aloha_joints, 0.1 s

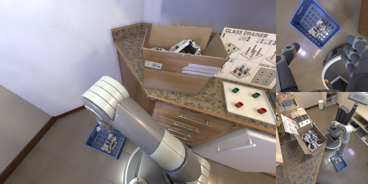R joints -76 48 -3 116 23 7 104, 207 490 576, 5 18 -98, 57 -81 -12, 120, tips 0 -73 176, 30 70 178, 0 70 178, -30 70 178. Torso joints 601. Base. Camera 10 178 1462, 57 17 -80, 29 -96 0
[-1.331, 0.842, -0.059, 2.023, 0.401, 0.117, 1.806, 0.79, 0.000, -0.073, 0.176, 0.030, 0.070, 0.178, 0.000, 0.070, 0.178, -0.030, 0.070, 0.178, 0.601, 0.000, 0.000, 0.000]

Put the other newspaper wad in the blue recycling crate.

[-1.385, 0.689, -0.136, 2.059, 0.288, 0.278, 1.868, 0.79, 0.000, -0.073, 0.176, 0.030, 0.070, 0.178, 0.000, 0.070, 0.178, -0.030, 0.070, 0.178, 0.600, 0.000, 0.000, 0.000]
